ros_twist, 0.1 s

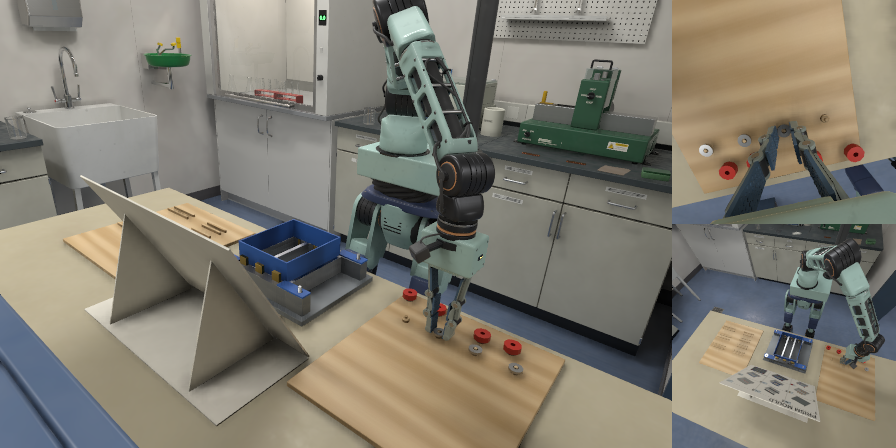R 454 361 39, 1 0 -100, -1 -100 0, 22. Base. Camera 1103 628 521, -72 -57 -40, -63 77 3

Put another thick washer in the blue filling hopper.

twist: {linear: {x: 0.005, y: -0.001, z: 0.115}, angular: {x: 0.00, y: 0.00, z: 0.00}}
gripper: {position: 0.000}
cmd_vel: {linear: {x: 0.000, y: 0.000}, angular: {z: 0.00}}
